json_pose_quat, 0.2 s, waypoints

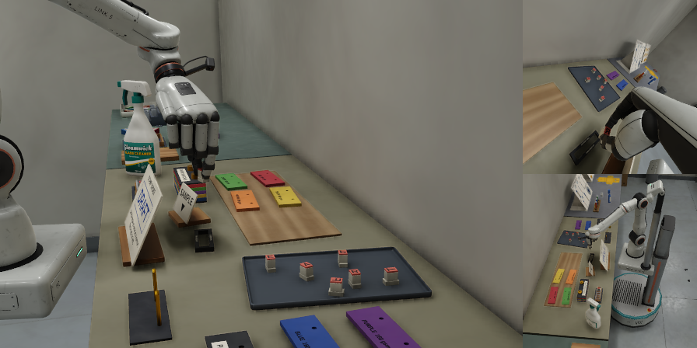R 442 156 161, 1 -1 -100, 47 -88 1, 4, tips 22 49 176, 22 85 177, 10 64 89, -15 61 79, -31 59 72. Base. Camera 518 -1075 464, 4 97 -25, 100 -5 -3
{"arm": {"position": [0.442, 0.156, 0.161], "rotation": [0.006, 0.970, 0.241, 0.004], "gripper": 0.004, "thumb": [0.022, 0.049, 0.176], "index": [0.022, 0.085, 0.177], "middle": [0.010, 0.064, 0.089], "ring": [-0.015, 0.061, 0.079], "little": [-0.031, 0.059, 0.072]}, "base": [0.000, 0.000, 0.000]}

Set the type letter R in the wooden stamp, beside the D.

{"arm": {"position": [0.418, 0.204, 0.161], "rotation": [0.001, 0.954, 0.300, 0.000], "gripper": 0.000, "thumb": [0.022, 0.061, 0.173], "index": [0.025, 0.073, 0.174], "ring": [-0.015, 0.062, 0.079], "little": [-0.030, 0.059, 0.072]}}
